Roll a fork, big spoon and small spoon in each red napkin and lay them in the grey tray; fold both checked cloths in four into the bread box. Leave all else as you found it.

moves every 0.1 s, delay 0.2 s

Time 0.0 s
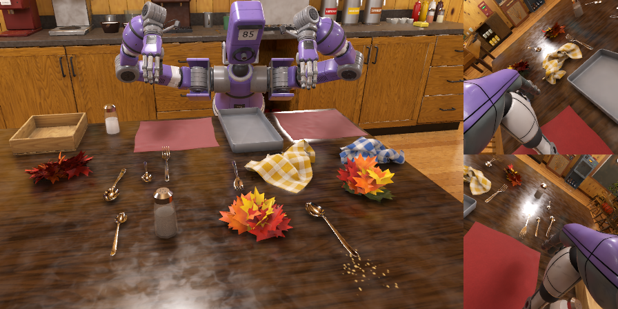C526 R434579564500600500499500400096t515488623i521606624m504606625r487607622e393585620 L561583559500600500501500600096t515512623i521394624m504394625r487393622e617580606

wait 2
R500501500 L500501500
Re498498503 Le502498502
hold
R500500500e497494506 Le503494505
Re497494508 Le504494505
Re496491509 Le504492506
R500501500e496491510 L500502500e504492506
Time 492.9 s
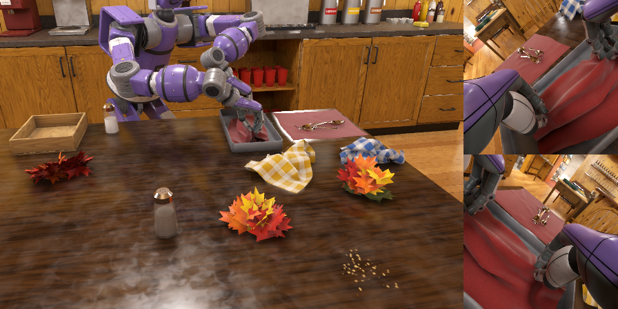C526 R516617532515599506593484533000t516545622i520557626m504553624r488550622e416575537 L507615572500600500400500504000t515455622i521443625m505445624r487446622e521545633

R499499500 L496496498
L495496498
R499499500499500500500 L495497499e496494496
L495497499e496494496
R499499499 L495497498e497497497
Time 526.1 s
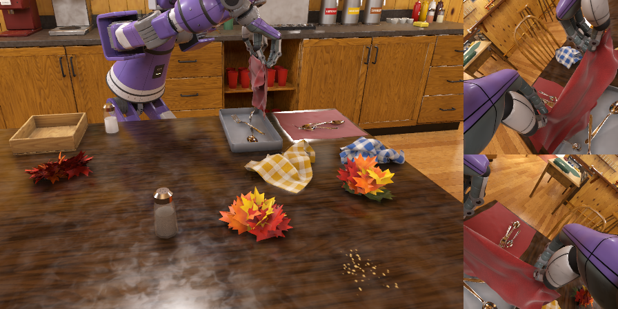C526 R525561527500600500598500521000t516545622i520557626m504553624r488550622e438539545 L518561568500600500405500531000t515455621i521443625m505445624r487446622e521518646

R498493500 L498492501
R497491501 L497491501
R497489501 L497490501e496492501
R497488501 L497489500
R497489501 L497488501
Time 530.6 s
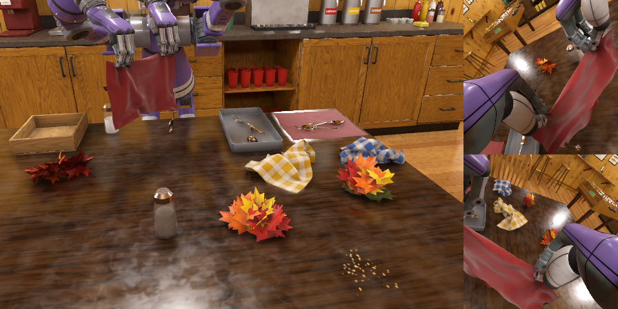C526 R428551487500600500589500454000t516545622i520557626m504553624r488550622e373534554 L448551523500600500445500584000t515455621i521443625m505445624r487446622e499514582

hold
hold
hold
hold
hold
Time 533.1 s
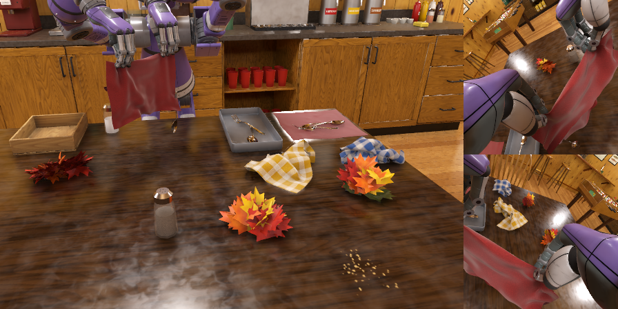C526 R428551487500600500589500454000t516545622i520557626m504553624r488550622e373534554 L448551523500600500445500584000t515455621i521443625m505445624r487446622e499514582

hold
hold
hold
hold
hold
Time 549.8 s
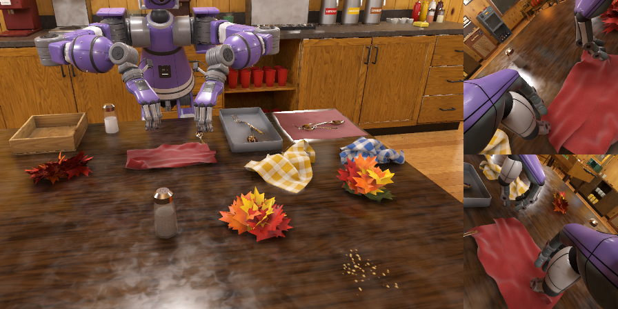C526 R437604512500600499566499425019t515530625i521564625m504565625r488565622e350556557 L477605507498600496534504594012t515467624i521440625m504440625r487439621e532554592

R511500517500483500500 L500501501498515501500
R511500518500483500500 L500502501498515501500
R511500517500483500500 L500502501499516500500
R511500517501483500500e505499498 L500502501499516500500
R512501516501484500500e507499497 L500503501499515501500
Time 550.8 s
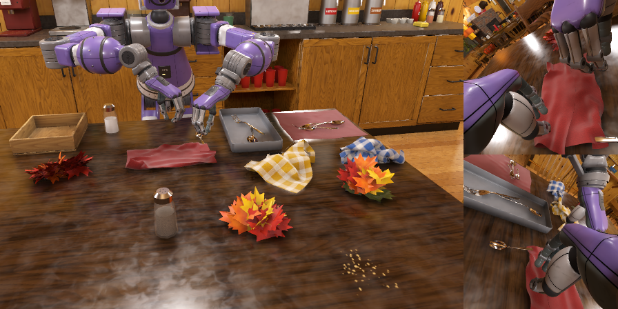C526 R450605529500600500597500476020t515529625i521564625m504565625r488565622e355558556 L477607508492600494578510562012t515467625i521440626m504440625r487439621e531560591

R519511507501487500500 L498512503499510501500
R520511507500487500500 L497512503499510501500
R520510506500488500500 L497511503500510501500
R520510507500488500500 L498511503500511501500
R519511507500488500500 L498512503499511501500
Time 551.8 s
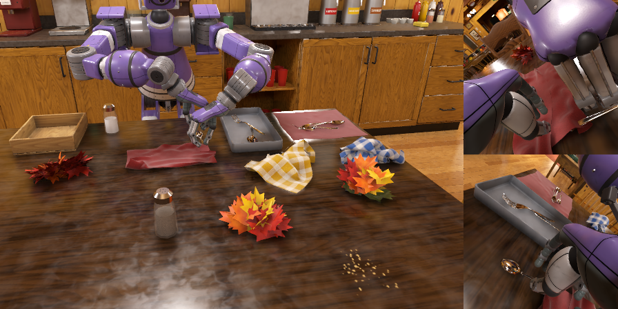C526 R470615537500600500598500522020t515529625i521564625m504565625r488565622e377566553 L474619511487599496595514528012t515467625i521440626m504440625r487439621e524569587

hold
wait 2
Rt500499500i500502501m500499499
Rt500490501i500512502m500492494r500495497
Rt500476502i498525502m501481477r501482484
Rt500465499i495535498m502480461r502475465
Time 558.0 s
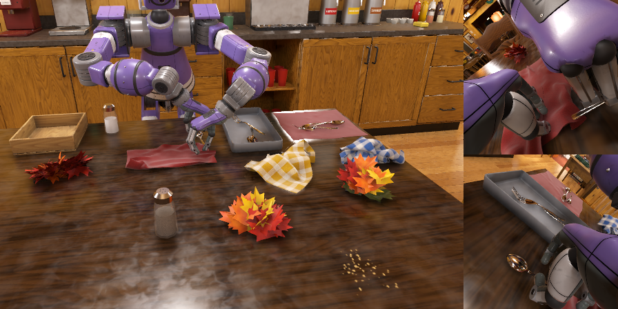C526 R471623538499600500596500528008t517530606i518564608m506543574r490540566e380571554 L473625512487599497596514526012t515467625i521440626m504440625r487439621e522573587

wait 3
R500501500
R500502500 Lt500500499
R501503500
R501504500
R500505500
R500505500 Lt500500501
R500505500499501499500
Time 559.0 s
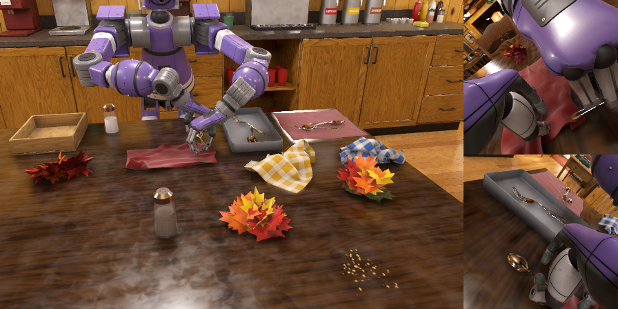C526 R471624537499600500596501528008t517530606i518564608m506543574r490540566e381571554 L473625512487599497596514526012t515467624i521440626m504440625r487439621e522573587

R500505500
R500505499500500500500
R500505499
R500505500
R500505500
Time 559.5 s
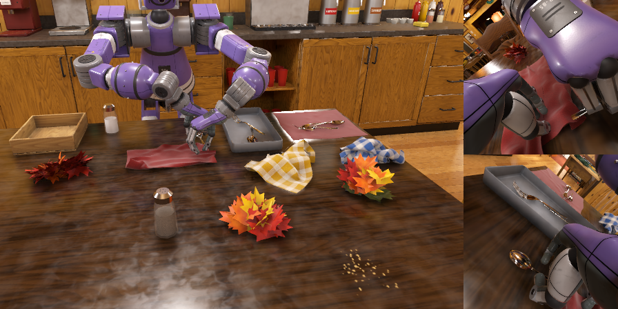C526 R471627537500600499596500527008t517530606i518564608m506543574r490540566e380573554 L473625512487599497596514526012t515467625i521440626m504440625r487439621e522573587

R500504500
R500503500
R500502500
hold
hold
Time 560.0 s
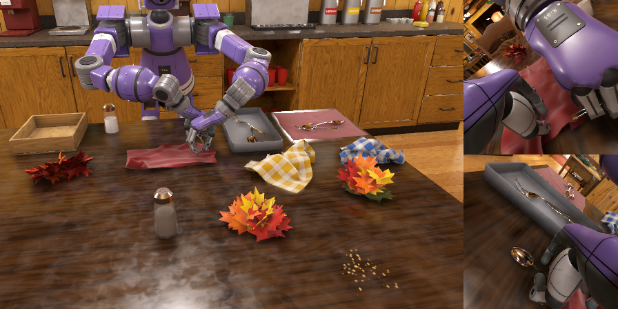C526 R471629537500600500596500527008t517530606i518564608m506543574r490540566e381574555 L473625512487599497596514526012t515467625i521440626m504440625r487439621e522573587

hold
R500500500
R500501500
Lt500500499
R500501500
R500501500
R500502500
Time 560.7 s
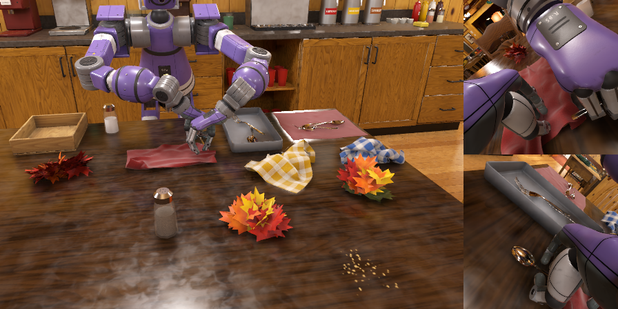C526 R471630537500600500596500527008t517530606i518564608m506543574r490540566e381574555 L473625512487599497596514526012t515466624i521440626m504440625r487439621e522573587

Lt500500501
hold
hold
hold
Rt500501500i500499500
Rt500505500i501495500
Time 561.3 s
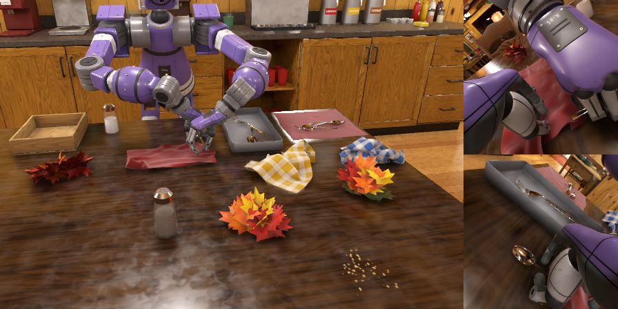C526 R471630537500600500596500527008t517530606i518564608m506543574r490540566e381575555 L473625512487599497596514526012t515466625i521440626m504440625r487439621e522573587

hold
Ri501495500
Ri500495500 Lt500501499
Rt500501500i500495500
Rt500501500i500495500
Rt500502500i501495499
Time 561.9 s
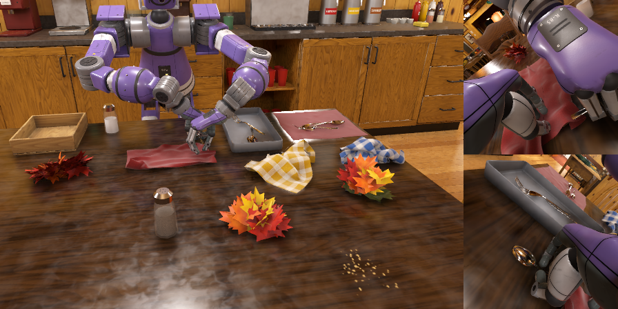C526 R471630537500600500596500527000t517535606i518557608m506543574r490540566e381575555 L473625512487599497596514526012t515467624i521440626m504440625r487439621e522573587

Rt500503500 Lt500500501
Rt500503500
R500501500t500500499
R500502500t500502498i500496498m500500498r500500498
Rm500500497r500500497 Lt500499500
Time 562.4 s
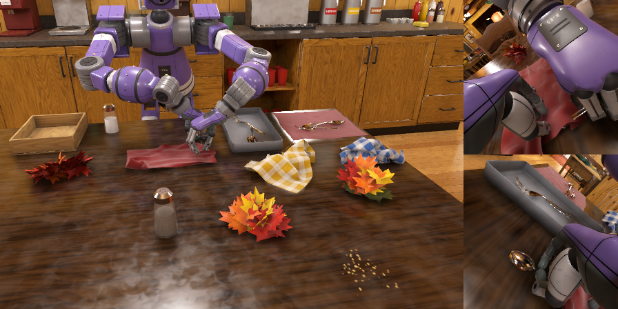C526 R471630537500600500596500527000t517537607i519553608m506543574r490540566e381575555 L473625512487599497596514526013t515467625i521440626m504440625r487439621e522573587

Rt501504498i501496498m500500497r500500497
R500502500m500500497r500500497
Rm500500497r500500497
R500501500m500500497r500500497
hold
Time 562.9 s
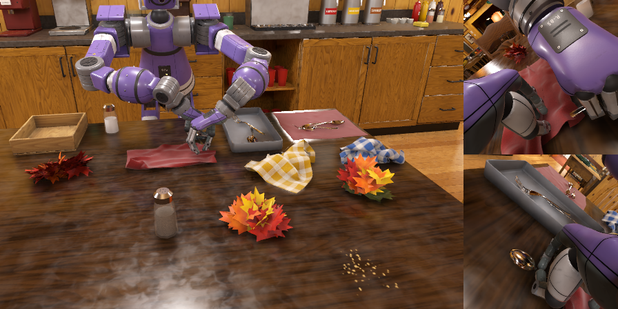C526 R471630537500600500596500527000t518536606i520552607m506543570r490540562e381575555 L473625512487599496596514526012t515466625i521440626m504440625r487439621e522573587

Rm500500497r500501497
hold
Lt500501500
Rm500501498r500501499
hold
hold
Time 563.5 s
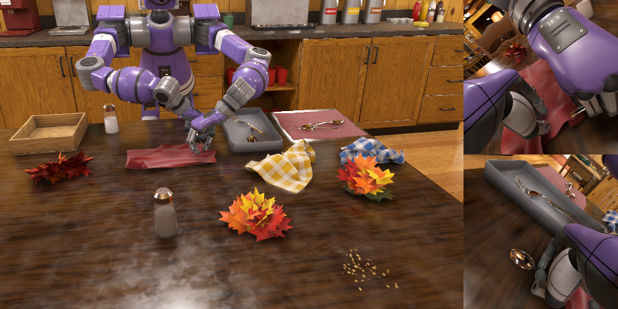C526 R471630537500600500596500527000t518536606i520552607m506544565r490542558e381575555 L473625512487599497596514526012t515467625i521440626m504440625r487439621e522573587

hold
Lt500500499
hold
hold
Lt500500501
Lt500500501
L500501500
L500502500
L499503500
R500502500
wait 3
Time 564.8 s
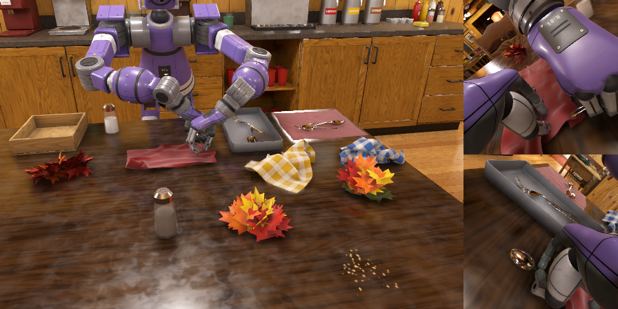C526 R471630537500600500596500527000t518536606i520552607m506544564r490542558e381575555 L473625512487599496596513526012t515467625i521440626m504440625r487439621e522573587

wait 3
R499501500 Lt500500499
R499500501
hold
R499499502 Lt500499500
R499498502
R500497502500500499500 L500503500
R500497502
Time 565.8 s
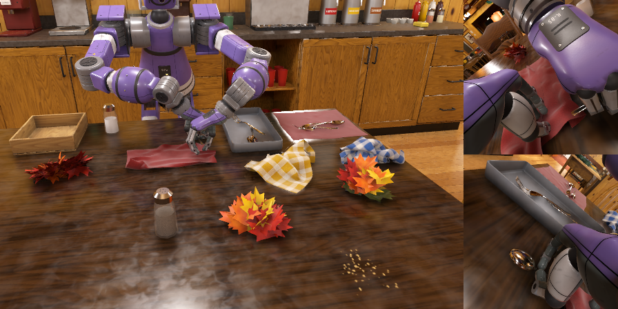C526 R471630538500600500596500527000t518536606i520552608m506544564r490542558e380575555 L473625512487599496596513526013t515467624i521440626m504440625r487439621e522573586

R499498503
R499498503 Lt499500501
R499499504
R499499505
R498500505
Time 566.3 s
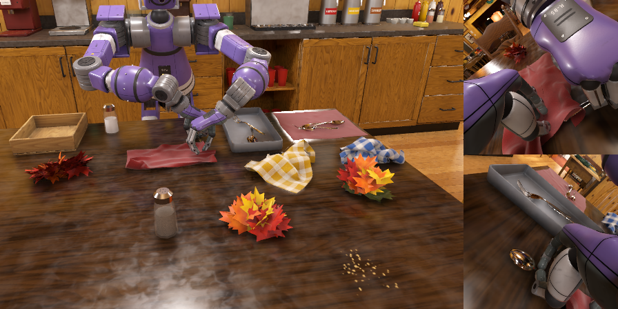C526 R470629539501600500596499527000t518536606i520552608m506544564r490542558e379575555 L473625512487599496596513526012t515466624i521440626m504440625r487439621e522573586

R498500505 Lt499501500
R498500505 L499503500
R499500505
R499500505 Lt499501500
R499500505
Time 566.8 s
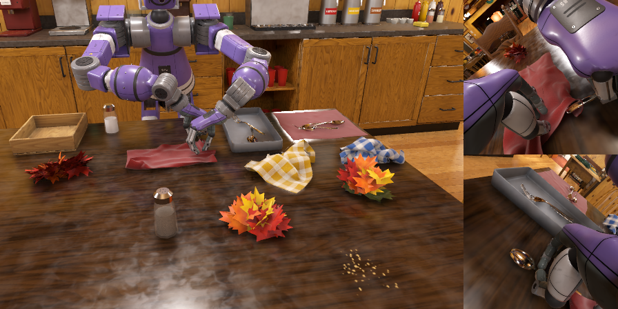C526 R470629542501600500596499527000t518537606i520552608m506544564r490542558e377575555 L473625512487599496596513526012t515466624i521440626m504440625r487439621e522573586

R499500505
R498500504
R498500504
R499500504
hold
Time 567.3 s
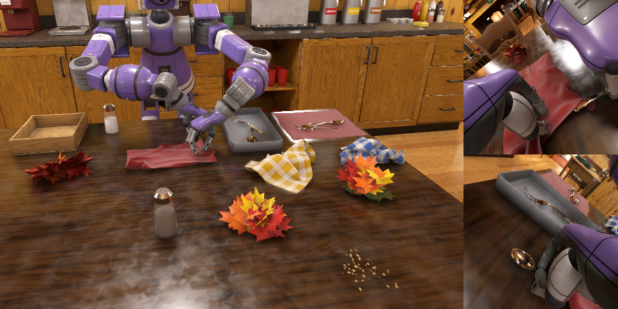C526 R469629545501600500596499527000t518537606i520552608m506544564r490542558e376575555 L473625512487599496596513526012t515467624i521440626m504440625r487439621e522573586

R500500501
R499500501
hold
R500500500
hold
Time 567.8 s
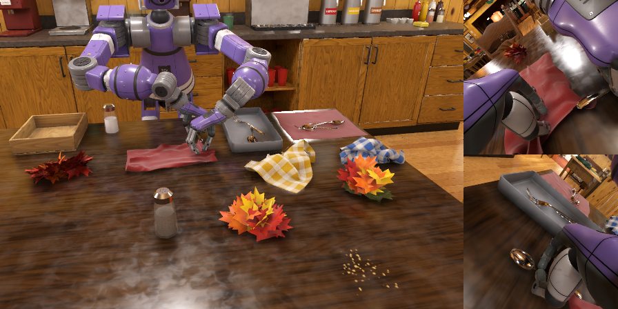C526 R469629546501600500596499527000t518537606i520552608m506544564r490542558e375575555 L473625512487599496596513526012t515467624i521440626m504440625r487439621e522573586

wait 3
R500500501
R500500502
R499500504
R499499505
R498499506
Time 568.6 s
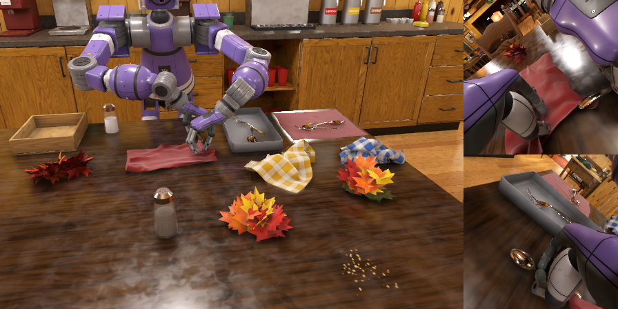C526 R469629547501600500596499527000t518537606i520552608m506544564r490542558e375575555 L473625512487599496596513526012t515467624i521440626m504440625r487439621e522573586

R498500508
R498500508
R498500507
R498499506e497496499
R499500506 Lt499501500
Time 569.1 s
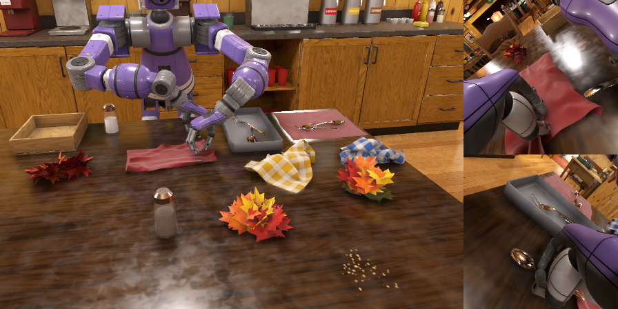C526 R468628550501600500596499527000t518537606i520552608m506544564r490542558e373575555 L473625512487599496596513526012t515467624i521440626m504440625r487439621e522573586

R500499504
R500500503
hold
hold
hold
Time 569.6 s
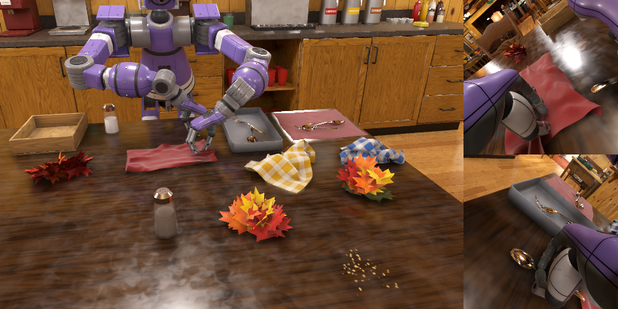C526 R467628553501600500596499527000t518537606i520552608m506544564r490542558e372574555 L473625512487599496596513526012t515467624i521440626m504440625r487439621e522573586

R500500502 L501501501
R501500505 L501499501500499500500t499501501
R502500509 L501496500500497500500t499501501
R504499514 L502492500500495499500
R505499518 L502489501500494498500t501499500
R505499519 L503488501501494498500
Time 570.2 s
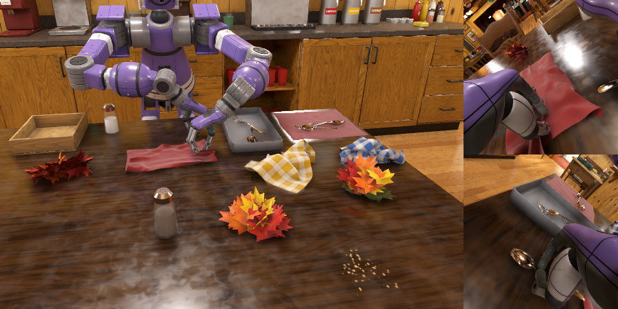C526 R468628556501600500596499527000t518537606i520552608m506544564r490542558e372574555 L473624512487599496595513529013t514468625i521440626m504440625r487439621e523573587

R505499519 L503488501501493499500t501499499
R505499518 L503488501501493499500
R505500516 L503488502501493499500
R504501513 L503488502501492498500t500503500i500498500m500497500r500498501
R503502510 L504487502501491498500t500509500i500492500m500492500r500492501
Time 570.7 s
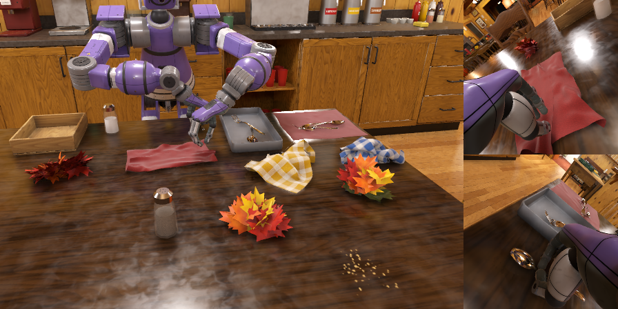C526 R471627565501600500596499527000t518537606i520552608m506544564r490542558e374575555 L475618512491600496591510540012t515466624i521440626m504440625r487439621e527569590

R502503508 L504486502500491499500t500509500i500491500m500491500r500491500
R502503506e502499500 L505487503500490499500
R501503505 L504487503501490499500
R501502504 L504489503501491499500
R501503504 L503490502501493499500e506489505
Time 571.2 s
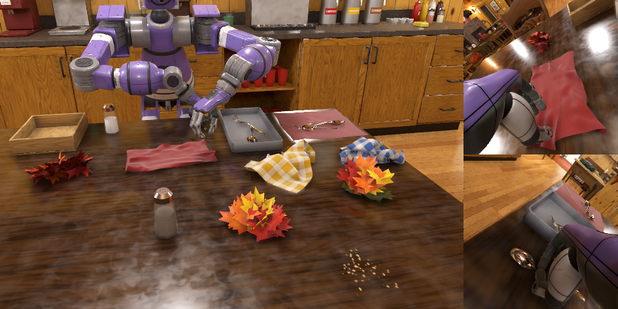C526 R472629570501600500596500527000t518537606i520552608m506544564r490542558e376576555 L477611514494600496583507555030t515475624i521431626m504431625r487430621e532564593

R501502503 L503493501500495500500
R501501502 L501495501500497500500
hold
hold
hold
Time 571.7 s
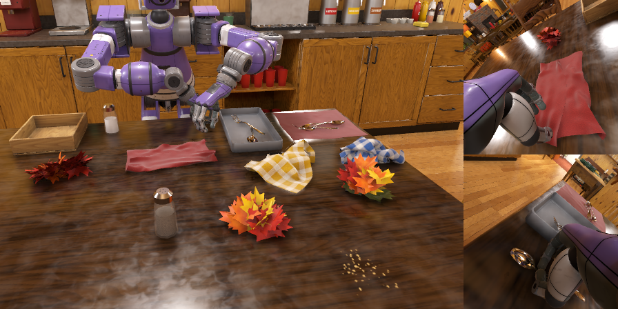C526 R473630572501600500596499527000t518537606i520552608m506544564r490542558e376576555 L479607515495600496577506563031t515476624i521430626m504430625r487429621e535560595

Rt500502499i500498500
Rt500501500i500499500
Rt500499500i500501500
Rt500498500i500502499
Rt500497500i500503500
Rt500496500i500505500m500500501r500500501
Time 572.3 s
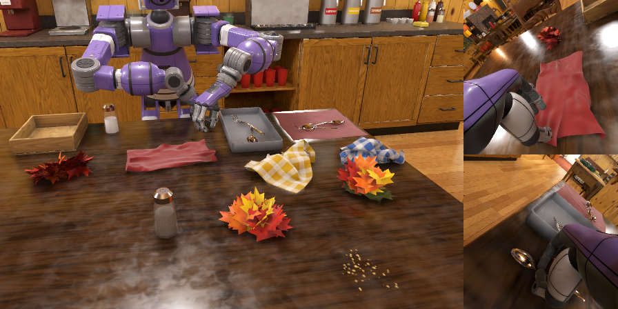C526 R473630572501600500596499527000t518537606i520552609m506544564r490542558e376576555 L479607515495600496577506563031t515476624i521430626m504430625r487429621e535560595

Rt500493501i499510500m500499505r500499504
Rt500495500m500499507r500499505
Rt500498500m500500506r500499505
Ri499502500m500500505r500499504
Rr500499503
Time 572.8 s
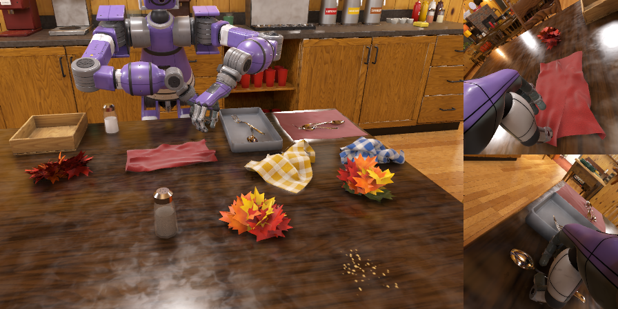C526 R473630572501600500596499527008t518530607i519562608m506543569r490541561e376576555 L479607515495600496577506563031t515476624i521430626m504430625r487429621e535560595

Rr500500502
Rm500500501
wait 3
R500499500t499494501i499505500 L500500500500499500500
R500496500i499506500
R499492500t499495500 L500499500
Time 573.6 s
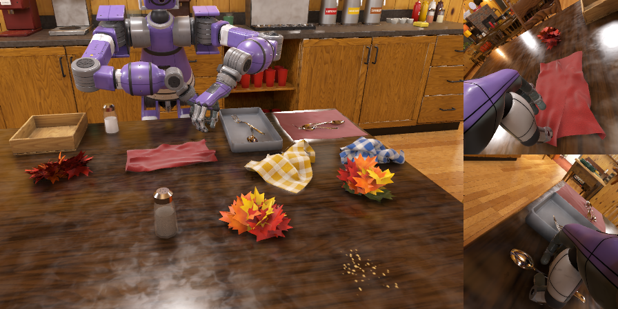C526 R473630572501600500596499527009t518530607i518564608m506543574r490540566e376576555 L479607515495600496577506563031t515476624i521430626m504430625r487429621e535560595

R499488500 L500498500500499500500
R499486500t500500499 L500498500
R499484499500501500500 L500498500500498500500
R496483497500502500500 L500498500500497500500
R493484495500504500500t500497500i500502500 L500498501500497500500
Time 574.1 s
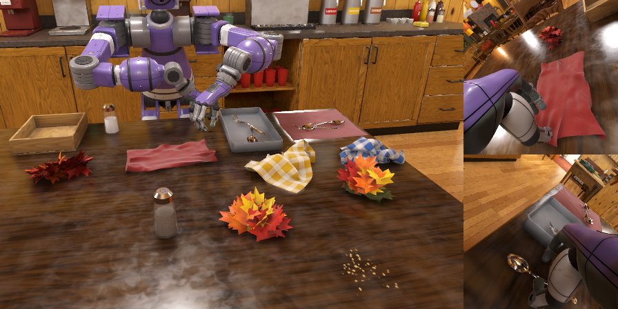C526 R472624572501600500596499527017t517524607i517570608m506543574r490540566e376574555 L479606515496600496576506565031t515476624i521430626m504430625r487429621e535559595

R488486491500508500500t498492501i499508500 L500498502500496500500
R483487488501512500500t499491502i499509501e480490500 L499499503500495500500
R479487484500514500500t499493502i499507501e476489501 L499499503501494500500
R477488482500515500500e474490502 L499499504501493500500
R476489482500516500500 L500499504500492500500
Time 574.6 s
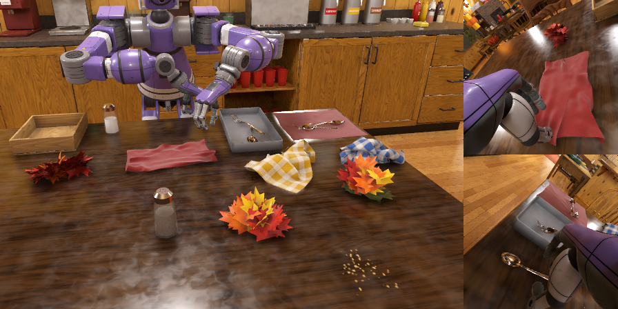C526 R466616567501600500599499513029t516517608i516578609m506543574r490540566e370569554 L479605515496600496571506570031t515476624i521430626m504430625r487429621e536558597

R476488481500517501500 L499499504500493499500
R477488481500517501500 L499498504500493499500
R476488481500517500500 L499499504501493500500
R476489482500516500500 L499499504501493500500
R476489481500516500500 L499499504500493500500
